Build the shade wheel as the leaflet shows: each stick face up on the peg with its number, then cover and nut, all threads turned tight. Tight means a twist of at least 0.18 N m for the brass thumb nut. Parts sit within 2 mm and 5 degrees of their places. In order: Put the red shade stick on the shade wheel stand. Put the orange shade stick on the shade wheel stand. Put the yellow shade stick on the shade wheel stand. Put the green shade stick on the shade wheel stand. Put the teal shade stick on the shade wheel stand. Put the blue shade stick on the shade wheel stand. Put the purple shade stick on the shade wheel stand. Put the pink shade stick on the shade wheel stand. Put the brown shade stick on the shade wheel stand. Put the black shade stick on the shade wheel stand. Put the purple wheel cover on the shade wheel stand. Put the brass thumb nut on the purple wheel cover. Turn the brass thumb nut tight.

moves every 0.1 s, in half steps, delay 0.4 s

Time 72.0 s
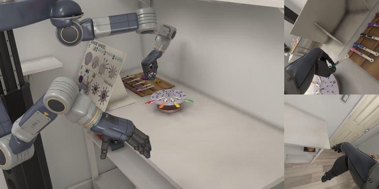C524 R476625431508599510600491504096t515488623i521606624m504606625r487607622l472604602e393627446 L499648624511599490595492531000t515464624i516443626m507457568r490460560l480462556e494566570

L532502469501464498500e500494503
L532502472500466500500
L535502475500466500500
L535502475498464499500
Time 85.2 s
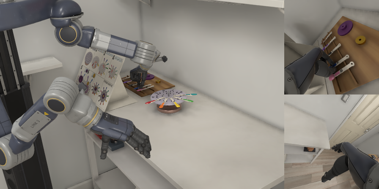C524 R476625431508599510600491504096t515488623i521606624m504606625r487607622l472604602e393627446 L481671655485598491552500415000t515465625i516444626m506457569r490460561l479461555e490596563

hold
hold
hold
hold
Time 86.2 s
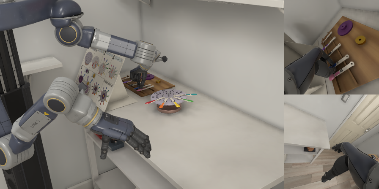C524 R476625431508599510600491504096t515488623i521606624m504606625r487607622l472604602e393627446 L481670655485598491552500415000t515465624i516444626m506457568r490460559l479461555e490596563

L512484486494464495500
L510488485497464495500
L510488485497464495500
L509490487497464495500
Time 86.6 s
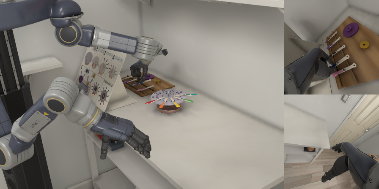C524 R476625431508599510600491504096t515488623i521606624m504606625r487607622l472604602e393627446 L483662653490598486567497426000t515465624i516444626m506457567r490460559l479461555e492590565

L509492487497464495500
L509492487497464495500
L509494487497464495500
L506494487497464495500
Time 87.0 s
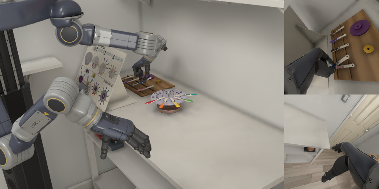C524 R476625431508599510600491505096t515488623i521606624m504606625r487607622l472604602e393627446 L486660649498598482585492447000t515465624i516444626m506457567r490460559l479461555e492587570

L506494487498464496500
L506494487498464496500
L505494488498464496500
L505494488500464494500
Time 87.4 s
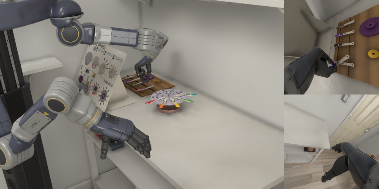C524 R476625431508599510600491504096t515488623i521606624m504606625r487607622l472604602e393627446 L489659647506598481595488470000t515465624i516444626m506457567r490460559l479461555e492585574

L505496488501464496500
L505496488500464497500
L505496488500464497500
L502494488500464497500
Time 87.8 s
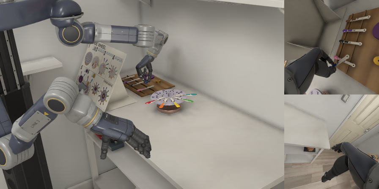C524 R476625431508599510600491504096t515488623i521606624m504606625r487607622l472604602e393627446 L491658644514598483599485498000t515465624i516444626m506457567r490460559l479461555e491583578

L503494487500464497500
L505494488500464497500
L505494488500464497500
L505494488501464498500
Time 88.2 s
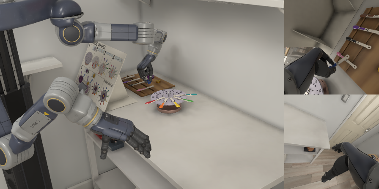C524 R476625431508599510600491504096t515488623i521606624m504606625r487607622l472604602e393627446 L493658642520597489595483525000t515465624i516444626m506457567r490460559l479461555e491581581

L505494488501464498500
L506494487498464499500
L505494488500464500500
L506494487500464500500
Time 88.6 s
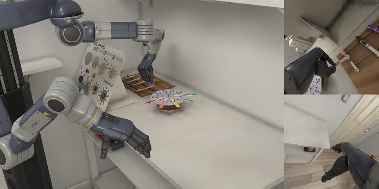C524 R476625431508599510600491504096t515488623i521606624m504606625r487607622l472604602e393627446 L494657639524597495584481551000t515465624i516444626m506457567r490460559l479461555e491578583

L507494485498464499500
L510492485498464499500
L511492483500464500500
L513492482500464500500
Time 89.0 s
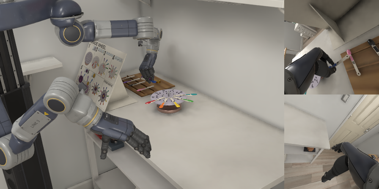C524 R476625431508599510600491504096t515488623i521606624m504606625r487607622l472604602e393627446 L496656637524597504564481575000t515465624i516444626m506457567r490460559l479461555e491575583

L516492482497464500500
L520490480497464500500
L525490477497464500500
L533488473496464502500
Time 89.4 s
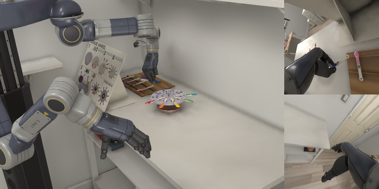C524 R476625431508599510600491504096t515488623i521606624m504606625r487607622l472604602e393627446 L499654634523597509543481588000t515465624i516444626m506457567r490460559l479461555e491573583

L540488468494464500500
L545488465493464499500
L551490465493466499500
L555492466493466499500
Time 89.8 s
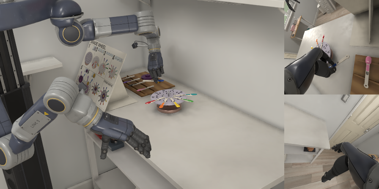C524 R476625431508599510600491504096t515488623i521606624m504606625r487607622l472604602e393627446 L506652628518597513513484598000t515465624i516444626m506457567r490460559l479461555e492569579

L555494466491464498500
L551496468491464498500
L549498471491464498500
L547500472493466496500
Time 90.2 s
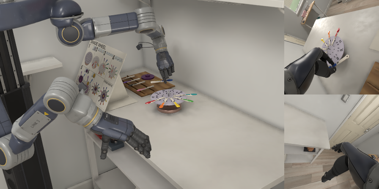C524 R476625431508599510600491504096t515488623i521606624m504606625r487607622l472604602e393627446 L517651621514598513486489598000t515465624i516444626m506457567r490460559l479461555e493566575

L544502477493466496500
L535504480494470498500
L527508484495476496500
L516514490498484496500
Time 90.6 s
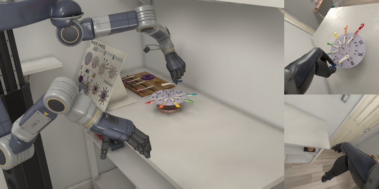C524 R476625431508599510600491504096t515488623i521606624m504606625r487607622l472604602e393627446 L528651614512599510462495593000t515465624i516444626m506457567r490460559l479461555e494564573

L505518494500492497500
L500512497
L498502499
hold
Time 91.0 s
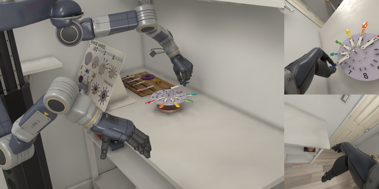C524 R476625431508599510600491504096t515488623i521606624m504606625r487607622l472604602e393627446 L536653610512599509443500582000t515465624i516444626m506457567r490460559l479461555e494564569

hold
L497500500503500497500
L497504500504500495500
L497504500505500494500
L497502500504500495500
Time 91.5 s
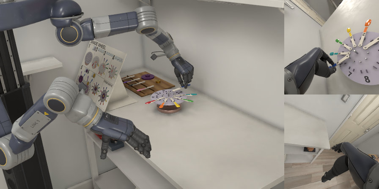C524 R476625431508599510600491504096t515488623i521606624m504606625r487607622l472604602e393627446 L537655610513599509442500581000t515465624i516444626m506457567r490460559l479461555e494565569

L497500500
hold
hold
hold
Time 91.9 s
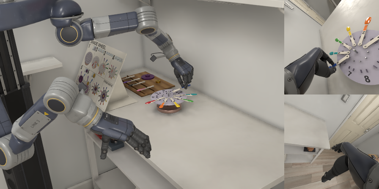C524 R476625431508599510600491504096t515488623i521606624m504606625r487607622l472604602e393627446 L537656610516598511442500581000t515465624i516444626m506457567r490460559l479461555e494565568

hold
L496504499
L496510499500502497500
L496510499
L496504499500500500500
L494502498
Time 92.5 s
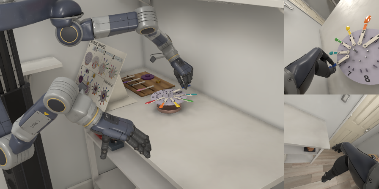C524 R476625431508599510600491504096t515488623i521606624m504606625r487607622l472604602e393627446 L537656610516598512442500581000t515465624i516444626m506457567r490460559l479461555e494565568

hold
L497502497501500498500
L498504499503500497500
L497502500503500497500
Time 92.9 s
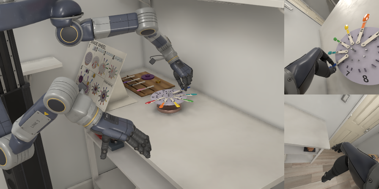C524 R476625431508599510600491504096t515488623i521606624m504606625r487607622l472604602e393627446 L536658610517598512442500582000t515465624i516444626m506457567r490460559l479461555e494566569

L497500500
hold
hold
hold
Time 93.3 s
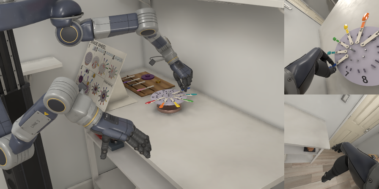C524 R476625431508599510600491504096t515488623i521606624m504606625r487607622l472604602e393627446 L536659610518598513442500582000t515465624i516444626m506457567r490460559l479461555e494567568

L497496500t500497499i500503499
Lt499500500i500501500
L497494500t500502500i500498500
Lt500503500i500497500
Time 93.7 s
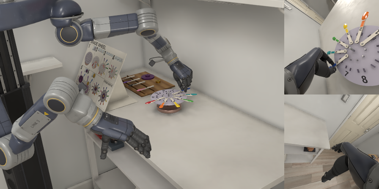C524 R476625431508599510600491504096t515488623i521606624m504606625r487607622l472604602e393627446 L536660610519597513442500582000t515465624i516444626m506457567r490460559l479461555e494567568

L498494499t501504500i500496500
L498494499i499496500
L496488499t501500500i499496500m500500502r500500502l500500502
L494480498t500499500m500500505
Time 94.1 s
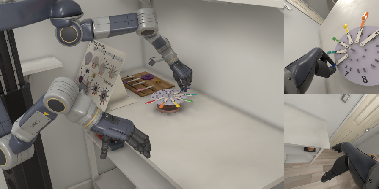C524 R476625431508599510600491504096t515488623i521606624m504606625r487607622l472604602e393627446 L536659610519597513442500582001t515466625i516443626m506457567r490460559l479461555e494566568

L489472491500502500500m500500505
L482466482502506504500m500501503r500500502l500500502
L468458467504512511500i500500499m500500502r500500502
L452452454505518515500r500500502l500500502
